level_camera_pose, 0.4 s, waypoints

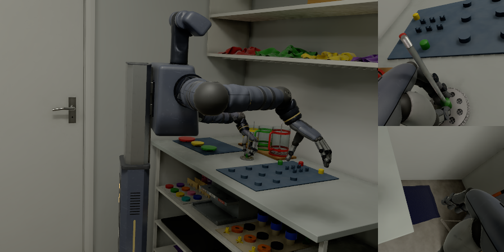R 400 324 1235, 0 100 0, 96 0 -29, 96, tips 15 -12 123, 21 106 124, 4 106 125, -13 107 122, -28 104 102. L 352 537 2111, -18 94 -29, -83 1 55, 8, tips 14 -36 124, 24 -59 126, 6 -57 124, -10 -43 56, -22 -42 51. Base. Camera 565, 1 19 98, 100 -5 0
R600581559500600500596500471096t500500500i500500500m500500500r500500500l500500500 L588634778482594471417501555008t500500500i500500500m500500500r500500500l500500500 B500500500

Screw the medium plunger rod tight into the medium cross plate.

L588634778483594471416501554014t500504500i500496500m500495500l501501500
